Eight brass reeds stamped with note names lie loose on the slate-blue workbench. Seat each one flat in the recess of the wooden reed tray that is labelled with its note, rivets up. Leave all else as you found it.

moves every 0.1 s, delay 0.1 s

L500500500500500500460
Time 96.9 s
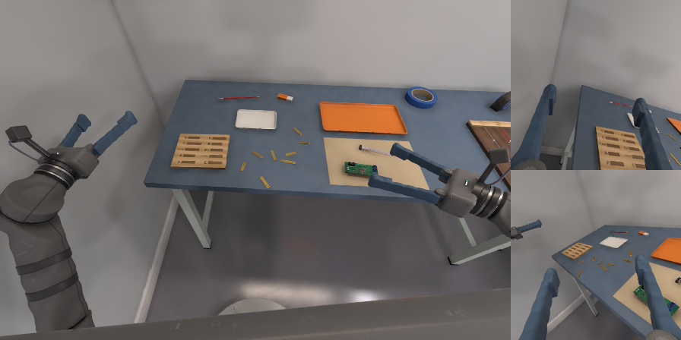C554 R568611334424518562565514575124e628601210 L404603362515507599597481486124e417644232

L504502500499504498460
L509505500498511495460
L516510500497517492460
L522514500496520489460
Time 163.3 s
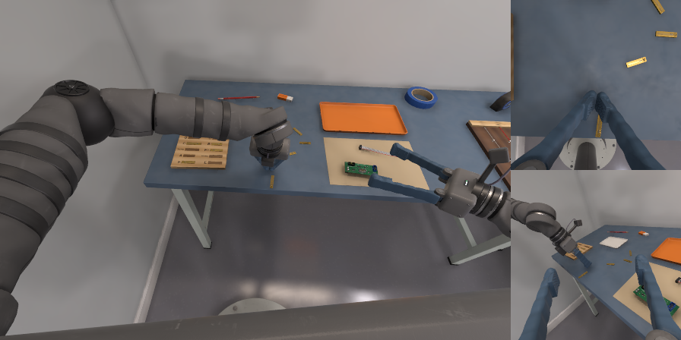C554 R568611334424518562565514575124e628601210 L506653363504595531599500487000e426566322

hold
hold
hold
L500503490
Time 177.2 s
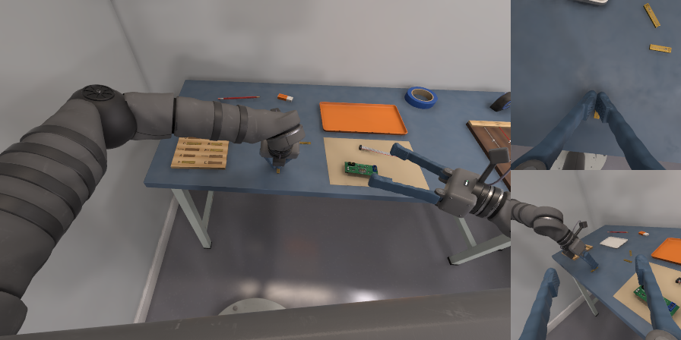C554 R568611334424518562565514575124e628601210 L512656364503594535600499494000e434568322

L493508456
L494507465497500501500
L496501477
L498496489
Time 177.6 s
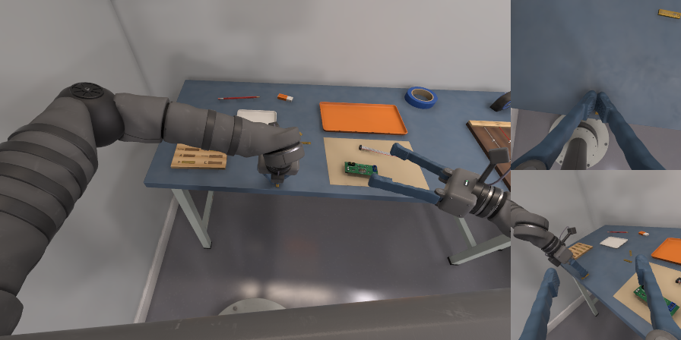C554 R568611334424518562565514575124e628601211 L510656351503595532600499494000e430567322

L500493506
L502493521500500501500
L503497530501500500500
L503502531502500500500
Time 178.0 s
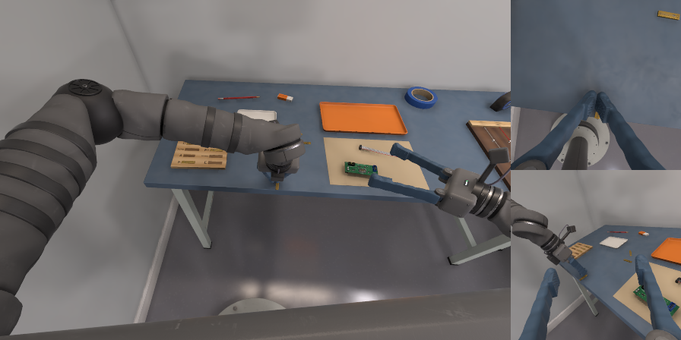C554 R568611334424518562565514575124e628601210 L510654353502595531600500494000e430566322

L502506522
L502509510
L500508498
L499505490500500500500
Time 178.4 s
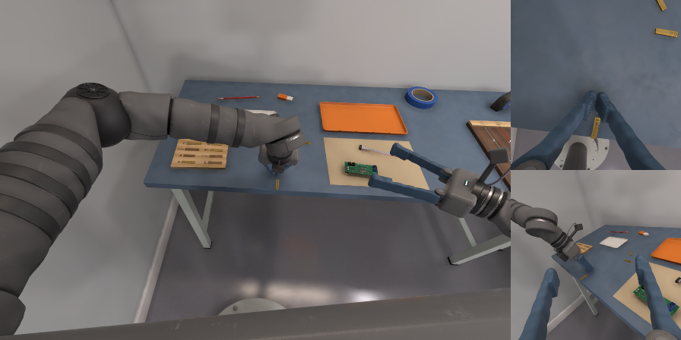C554 R568611334424518562565514575124e628601210 L511656360502595533600500494000e432567322

L498502486
L498502483
L498502485498500500500
L499501488
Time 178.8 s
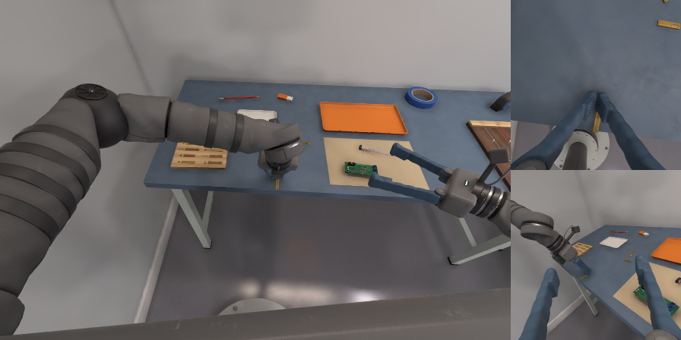C554 R568611334424518562565514575124e628601210 L510656356502594534600500494000e431568322

L499495492
L500490494498500500520
L500487494495500500500
L500491488489500501500
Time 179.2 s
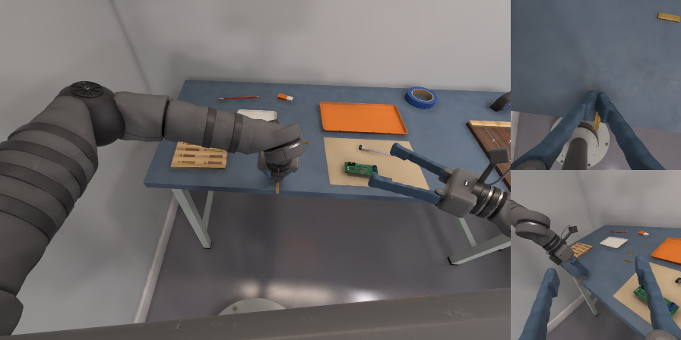C554 R568611334424518562565514575124e628601210 L510654353502595531600500494000e430567322

L500496476484500502500
L501501466481500502500
L500505465481500501500
L500507471483500501500
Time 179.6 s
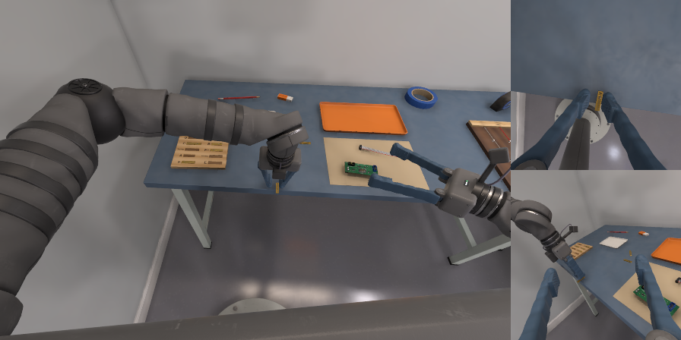C554 R568611334424518562565514575124e628601210 L510653344500599513600500494020e430566322

L500506482488500501500
hold
hold
hold
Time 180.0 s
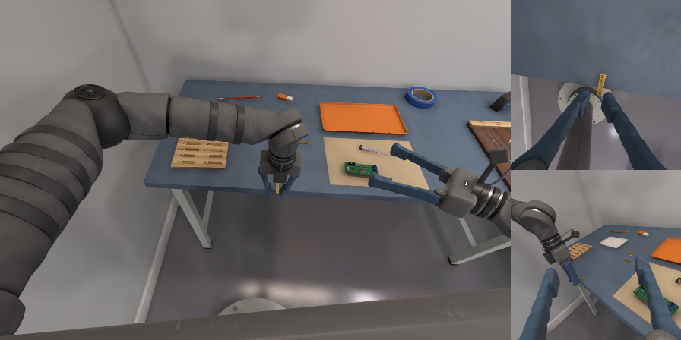C554 R568611334424518562565514575124e628601210 L510655338500600500600500494020e431568322

L502506499
L504511499
L504511499
L503507500500500500488
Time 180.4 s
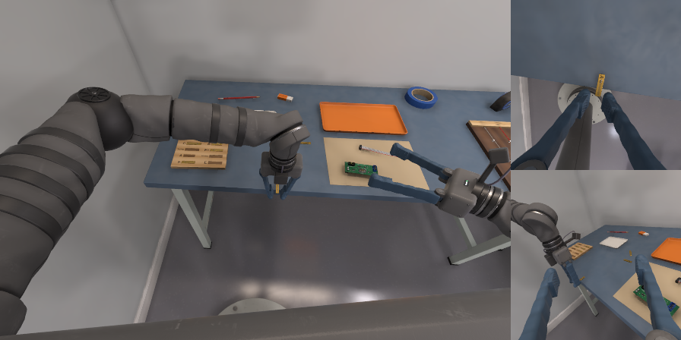C554 R568611334424518562565514575124e628601210 L511657338500600500600500494020e432569322

hold
L500501501
hold
hold
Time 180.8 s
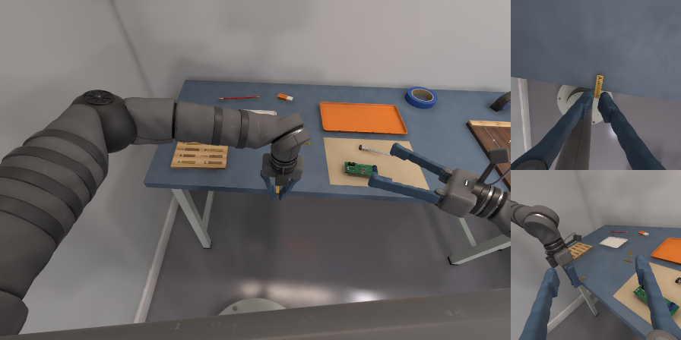C554 R568611334424518562565514575124e628601210 L511659338500600500600500494008e433570322

L500497500
L499493500500501500500
L494488503499507500500
L486485507498514500500
L472484514496522501500
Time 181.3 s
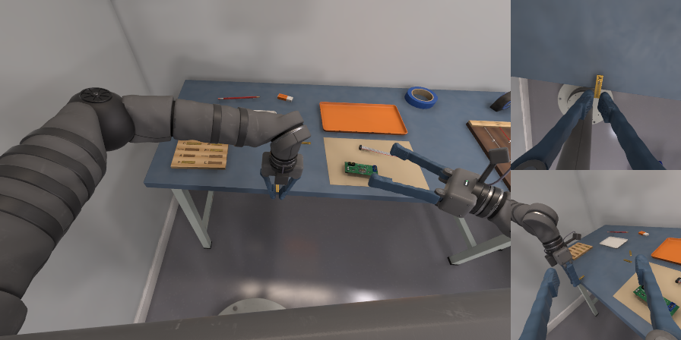C554 R568611334424518562565514575124e628601210 L511657338500600500600500491008e432569322

L460485520495527501500
L449487525495529502500
L443489528495530502500
L440492529495530503500
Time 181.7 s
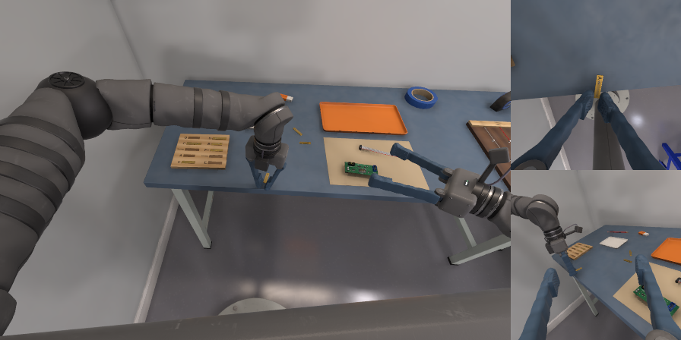C554 R568611334424518562565514575124e628601210 L499651344498600496593500463008e424562322

L439494529495530503500
L438496529496531503500
L437497529497531504500
L437498529497531504500
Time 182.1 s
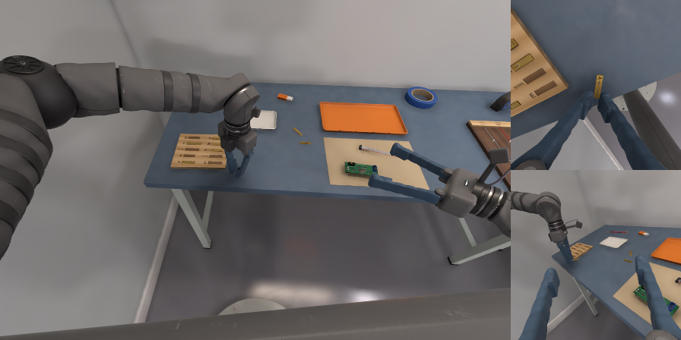C554 R568611334424518563565514575124e628601210 L478649354493599492574500433008e414555321

L437499529497530505500
L438500528497530505500
L438501528498530505500
L443502526499531505500
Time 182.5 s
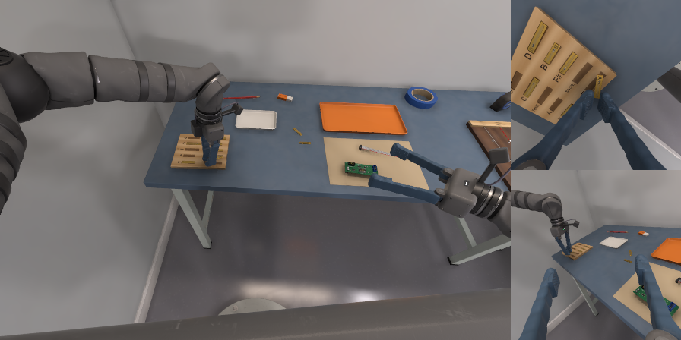C554 R568611334424518563565514575124e628601210 L456649364485599492545500411008e408551319

L448503523499530505500
L460504517500528505500
L471505513500524505500
L484504507500516503500
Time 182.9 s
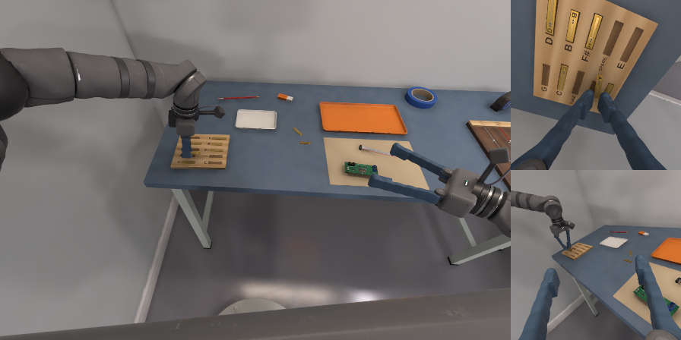C554 R568611334424518562565514575124e628601210 L438650372478597497511500401008e403549317

hold
hold
hold
hold
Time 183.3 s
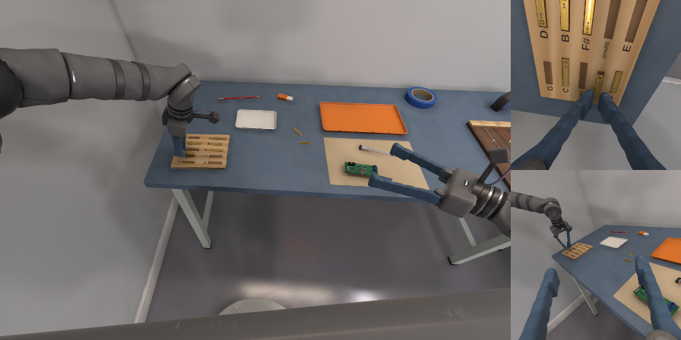C554 R568611334424518562565514575124e628601210 L433651374475597501497500400008e402549317

L499504500500501500500
L499508500500502500500
L499509499
L500506500
L501502500
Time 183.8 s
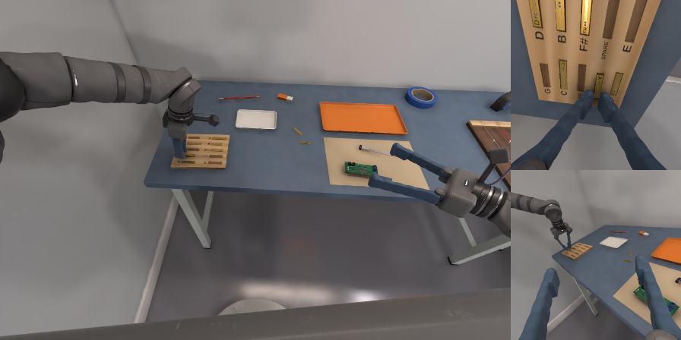C554 R568611334424518562565514575124e628601210 L433653374475597501495500400008e402550317

L502500500501500500506
hold
hold
hold
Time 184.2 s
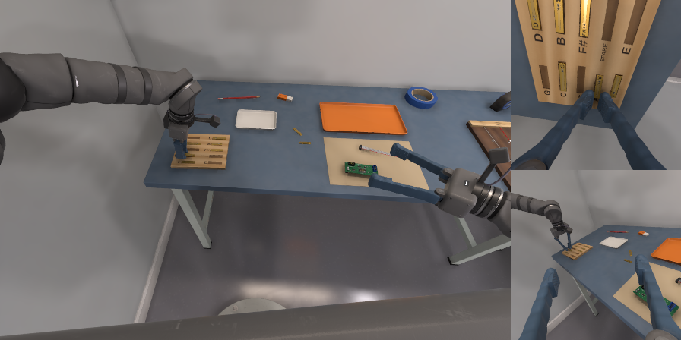C554 R568611334424518562565514575124e628601210 L434653374475597502495501400008e402550317

hold
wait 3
L500496500
L501492501500500499486
L511488502499496497500
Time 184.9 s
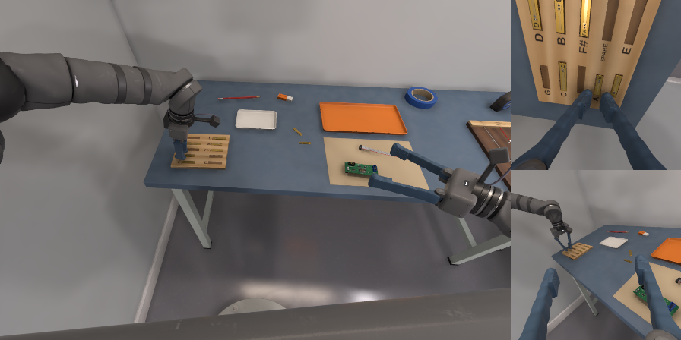C554 R568611334424518562565514575124e628601210 L434653374475597502495501400014e402550317

L523488504499492494500
L540490507500488491500
L552494508501486489500
L560496510501485487500
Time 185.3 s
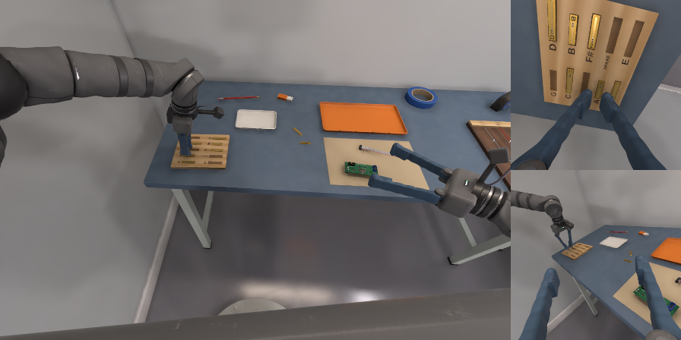C554 R568611334424518563565514575124e628601210 L440649375481598500503500400014e404549318

L562498511502485487500
L562499511502485487500
L562500511503484487500
L563500510504484487500
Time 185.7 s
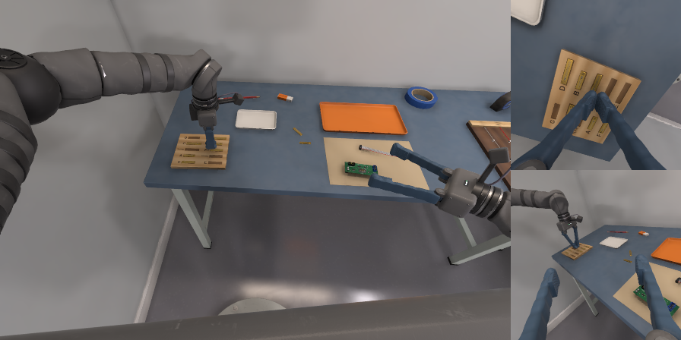C554 R568611334424518562565514575124e628601210 L461648379495600499521500402000e413554320

L563500511505484487500
L562500511505484487500
L562501511506484488500
L562502511506484488500
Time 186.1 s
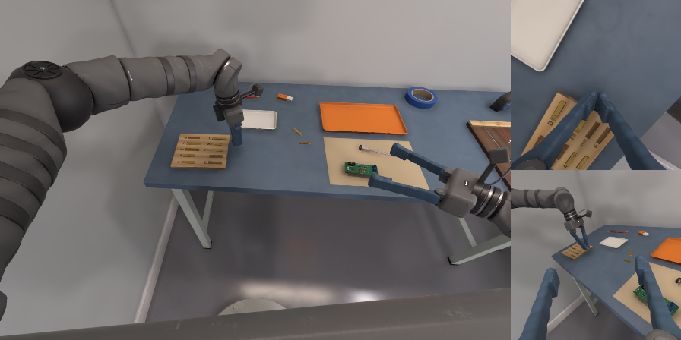C554 R568611334424518562565514575124e628601210 L483648383510599504540500408000e421559322

L563502511507485488500
L562502511508485489500
L561502511508484489500
L557503510509484489500
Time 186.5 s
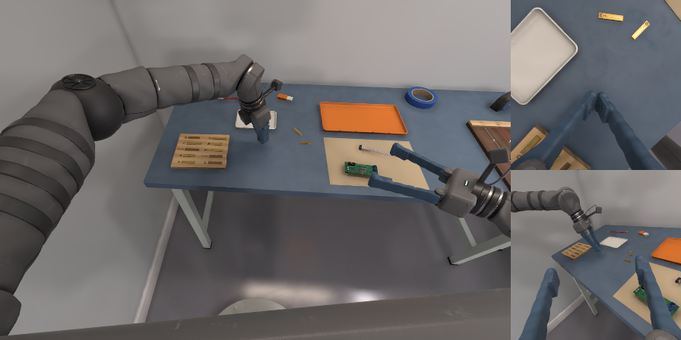C554 R568611334424518562565514575124e628601210 L504649387521597514556500417000e431564322

L550504509509484490500
L539505507509486491500
L529504505508488492500
L516503503
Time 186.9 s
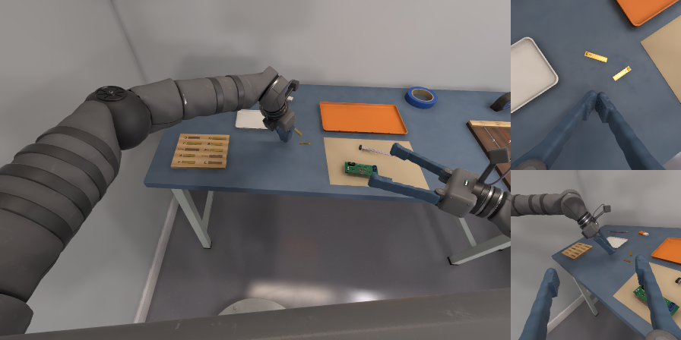C554 R568611334424518562565514575124e628601210 L522650390528592528571500429000e440569322

hold
L502500501501499499500
hold
hold
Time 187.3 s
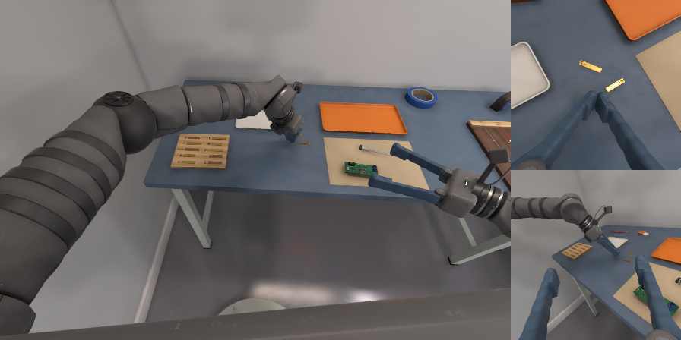C554 R568611334424518562565514575124e628601210 L526650391530589534575500434000e441571321

hold
L510500502503500498500e503507498
L520500504506500496500
L532503506508500493500
L536505508510500492500
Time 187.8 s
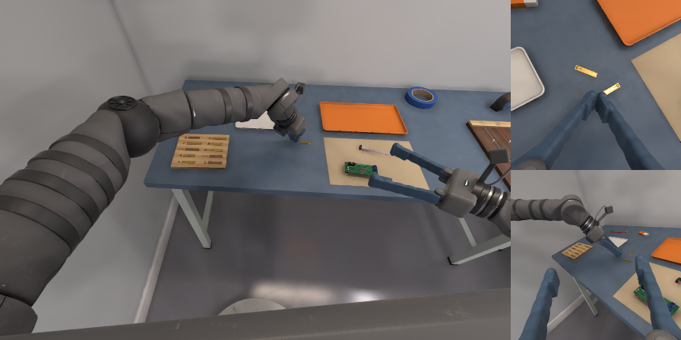C554 R568611334424518563565514575124e628601210 L530650391533587537575500434000e442572321

L534507507510500491500
L528508505509500492500
L517511503506500495500
L507514502
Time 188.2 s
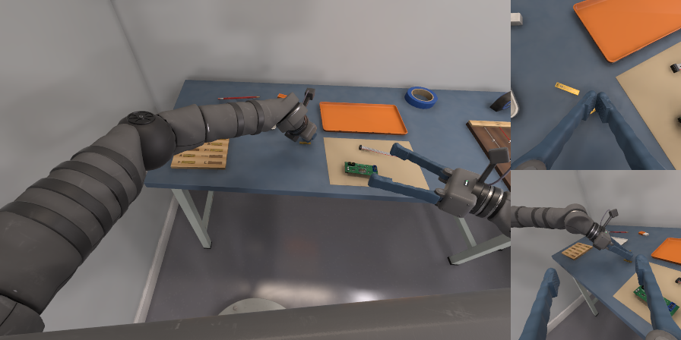C554 R568611334424518562565514575124e628601210 L541653394541579546575500434000e448578319

L497511501501500500500
L489507500498500502500
L479507501495500504500
L469508502493500507500
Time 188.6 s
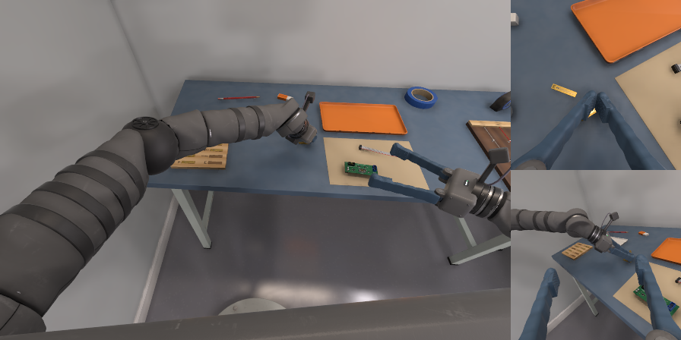C554 R568611334424518562565514575124e628601211 L541655394541579546575500434000e448581318

L461508503491499509500
L456508503489499510500
L457508502489499510500
L461508502490500509500
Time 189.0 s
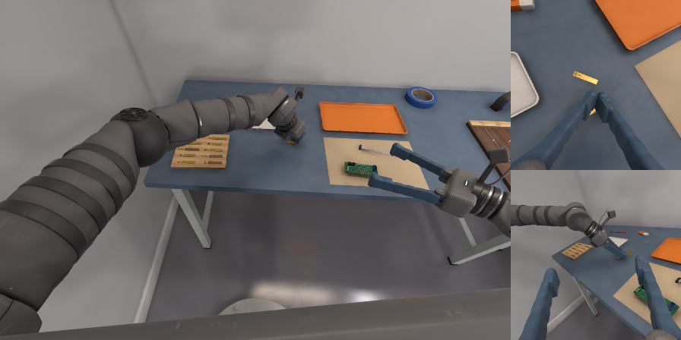C554 R568611334424518562565514575124e628601211 L529655395534586538575500434000e445577320

L470508501492500508500
L477507501494500506500
L485500500496500505500
L492494499498499503500
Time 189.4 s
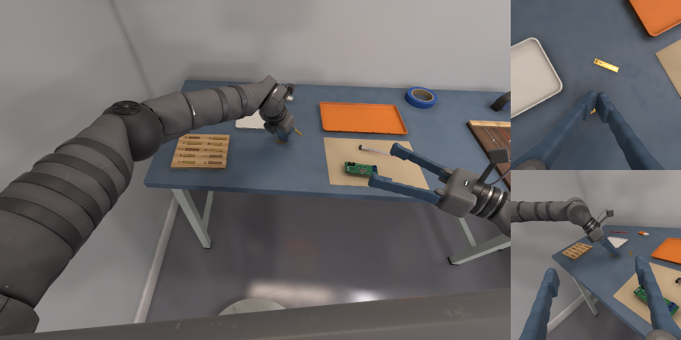C554 R568611334424518562565514575124e628601211 L520655395528591531575499434000e443574321

L498492495500492501500
L503492490501485499500
L505495484502477499500
L507497481503472499500
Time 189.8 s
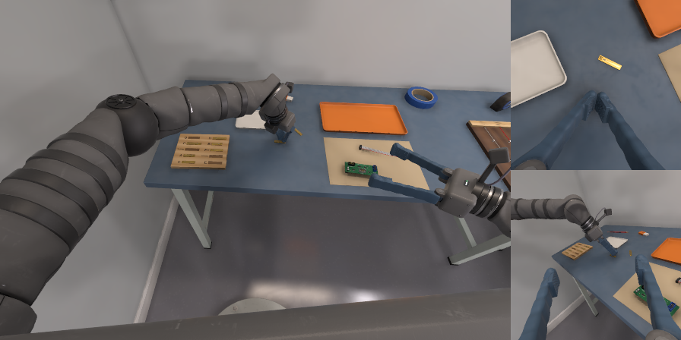C554 R568611334424518562565514575124e628601210 L520653393523591533582500443000e442572321

L507498480503472499500
L506498483503475499500
L503499490502483499500
L502500495
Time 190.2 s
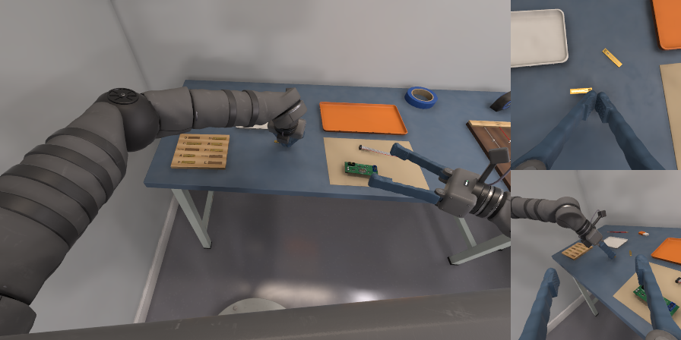C554 R568611334424518562565514575124e628601210 L522652387513590542596500471000e443569322

hold
hold
hold
L501500513499501500500
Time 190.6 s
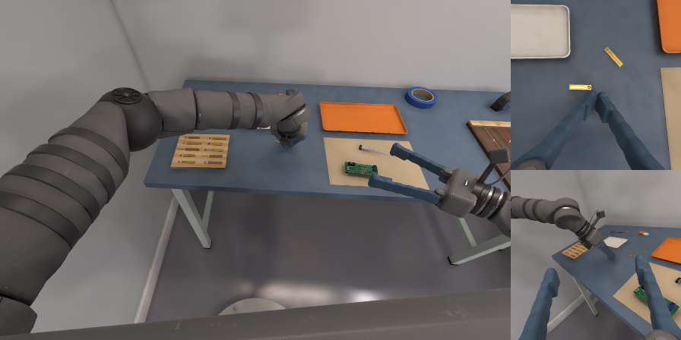C554 R568611334424518562565514575124e628601210 L522653386511590543597500475000e444569322

L502500525499502500500
L503503531499502500500
L504506528500503500500
L502509518
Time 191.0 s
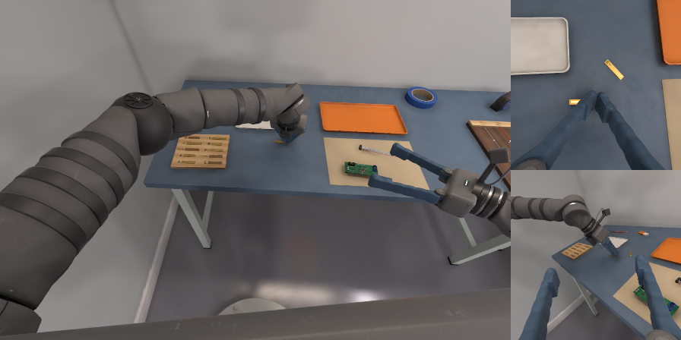C554 R568611334424518563565514575124e628601210 L523653394512590542596500473000e448570321

L501512508
L500509497500500500500
L498505490
L496502485499500501500
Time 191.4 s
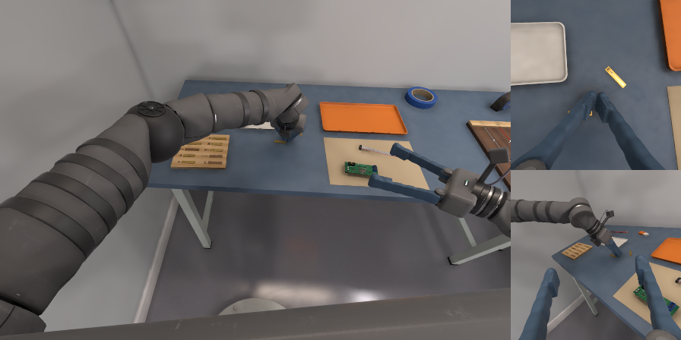C554 R568611334424518562565514575124e628601210 L523656396512590542596500472000e453573319

L493502483498500501500
L491502482497500501500
L489502483
L487502485497500501500
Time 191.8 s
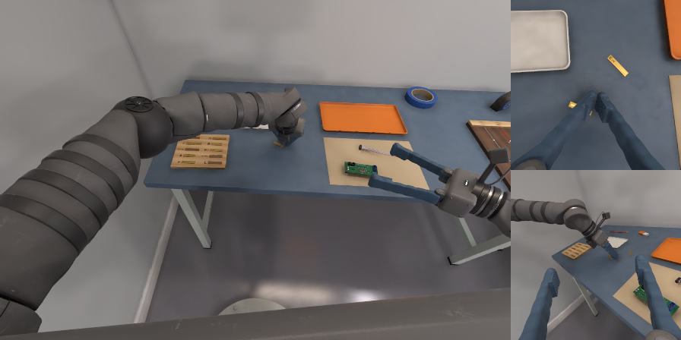C554 R568611334424518562565514575124e628601210 L521656391512591540596500472000e448572320

L485502487
L483502489497500501500
L481502491497500501500
L480502494496500502500
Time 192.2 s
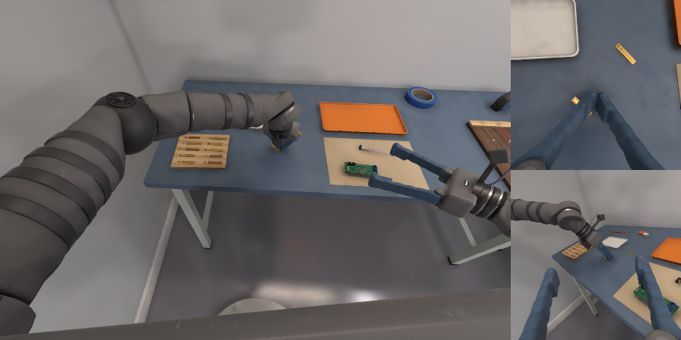C554 R568611334424518562565514575124e628601210 L517656387512591539596499472000e441571321

L481502496
L482502498
L487501499498500501500
L492496500
